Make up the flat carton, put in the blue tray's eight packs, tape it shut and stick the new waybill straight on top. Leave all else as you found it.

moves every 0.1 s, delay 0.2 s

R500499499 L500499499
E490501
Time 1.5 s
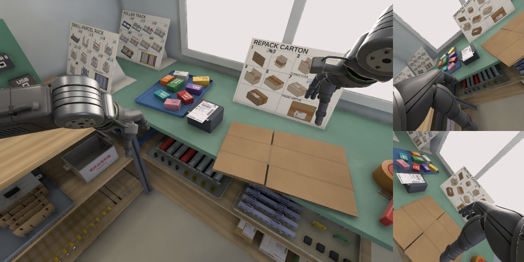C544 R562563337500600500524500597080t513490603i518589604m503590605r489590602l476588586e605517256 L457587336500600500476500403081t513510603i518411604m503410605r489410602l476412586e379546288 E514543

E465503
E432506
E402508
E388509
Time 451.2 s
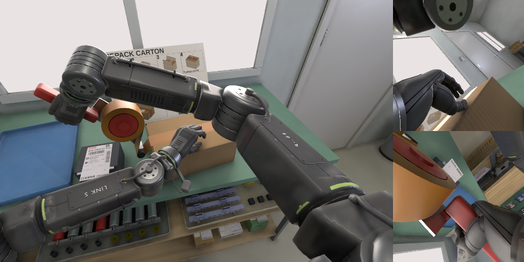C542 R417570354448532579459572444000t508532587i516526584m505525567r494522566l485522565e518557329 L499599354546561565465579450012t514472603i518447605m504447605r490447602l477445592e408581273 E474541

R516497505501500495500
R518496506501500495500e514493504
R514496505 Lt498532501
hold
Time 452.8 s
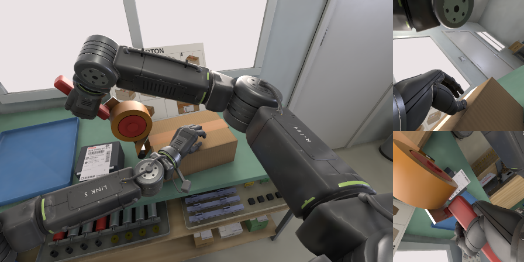C542 R426567357451534580465577447000t508532587i516526584m505525568r494521566l485522565e523553331 L499600354546561565465579450012t513472604i518447605m504447605r490447602l477445592e408582273 E474541

R500498499 Lt499534500
R500498499
hold
R504495500
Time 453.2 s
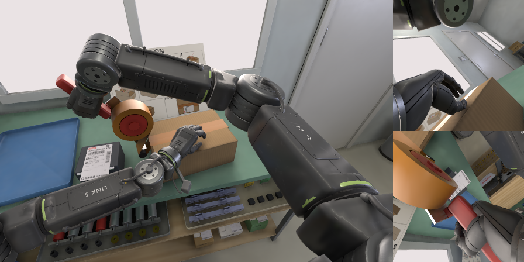C542 R426566358451534580465577447000t508532587i516526584m505525568r494521566l485522565e524552331 L499600354546561565465579450012t513472604i518447605m504447605r490447602l477445592e408581273 E474541

R507491502
R511487503
R512486504e510490501
R509489503e508490500
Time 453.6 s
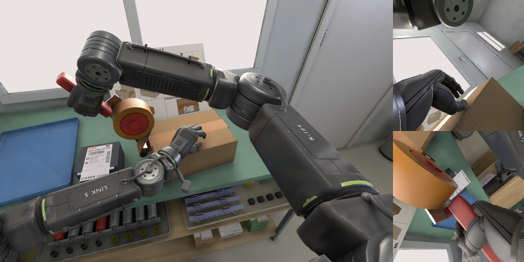C542 R427565358451534580465577447000t508532587i516526584m505525568r494521566l485522565e525551331 L499600354546561565465579450012t513472604i518447605m504447605r490447602l477445592e408581273 E474541

Re504493500
R502497500 Lt498534500
hold
hold
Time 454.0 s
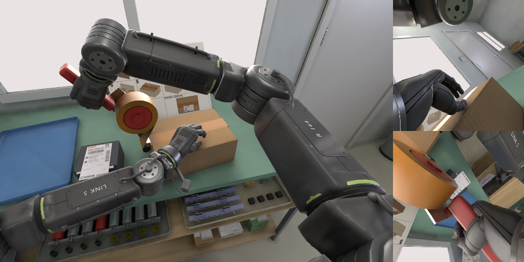C542 R430561359451533580465577447000t508532587i516526584m505525568r494521566l485522565e527548331 L499599354546561565465579450012t513472604i518447605m504447605r490447602l477445592e408581274 E474541

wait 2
R505493501
R510488502e509489500
R512486503e512485500
R511488503e510486500
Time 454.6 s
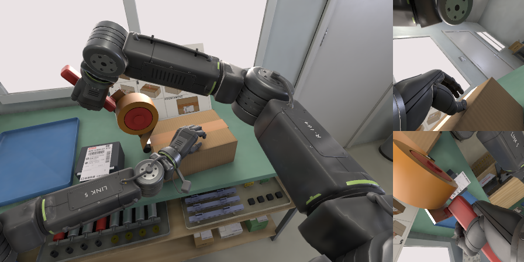C542 R430562359451534580465577446000t508532587i516526584m505525568r494521566l485522565e528549331 L499600354546561565465579450012t513472603i518447605m504447605r490447602l477445592e408581273 E474541

R507495502e506489499
R503501501500500497500
R499510499501500496500 Lt498533501
R497515498501499495500
